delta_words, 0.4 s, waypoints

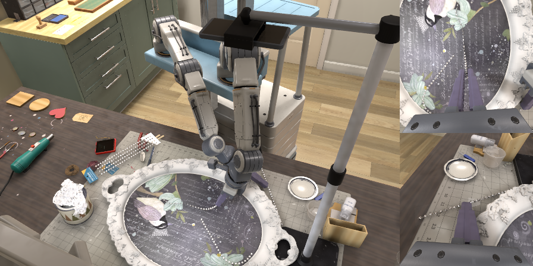R 186 955 731, 74 63 -23, -29 -1 -96, 0. L 18 887 615, -32 94 12, 36 0 93, 7. Camera 972, -4 68 73, 100 5 0

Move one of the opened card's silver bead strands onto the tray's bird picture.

R left 1 down 10 away 3 tipaway 1 tipleft 1 open 1 L right 50 down 50 near 19 tipaway 5 ccw 3 tipleft 14 close 7
